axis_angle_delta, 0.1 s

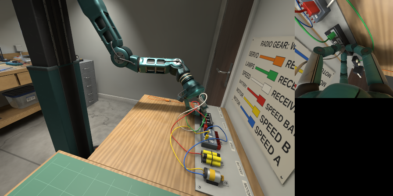R 638 -74 46, 50 -10 -86, -28 92 -26, 15, tips 0 -17 152, 12 7 151, -15 8 152. Base. Camera 457 -636 353, -12 90 -42, 99 15 5

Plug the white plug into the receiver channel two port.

position: 0.0 0.0 0.1; gripper: 2.1; thumb: 0.0 -0.2 0.0; index: 0.3 0.2 0.1; middle: -0.3 0.1 0.0
base: 0.0 0.0 0.0
